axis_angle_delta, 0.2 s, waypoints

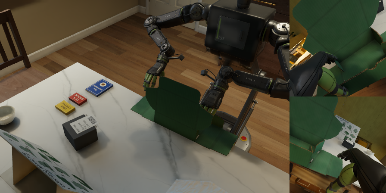R 440 -210 813, 38 23 -90, 92 -2 38, 96, tips 15 -10 124, 21 101 126, 4 104 126, -12 105 122, -27 99 105. L 478 88 816, 24 -2 -97, -97 -5 -24, 95, tips 15 6 124, 21 -104 125, 3 -104 125, -12 -104 122, -28 -102 103. Base. Camera 1386 457 1713, -61 -48 -64, -62 78 1

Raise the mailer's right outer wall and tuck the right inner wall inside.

right position: -0.5 -2.0 -1.6; rotation: -0.23 -0.93 -0.28 9.0; thumb: 0.0 0.0 0.0; index: 0.0 0.2 -0.1; middle: 0.0 0.0 0.0; ring: 0.0 0.0 0.0; little: -0.1 0.3 -0.2
left position: -0.5 0.3 -1.7; rotation: -0.11 0.99 -0.08 4.6; gripper: 8.1; thumb: 0.1 -0.1 0.0; index: 0.0 0.0 0.0; middle: 0.0 2.4 0.1
base: 0.0 0.0 0.0
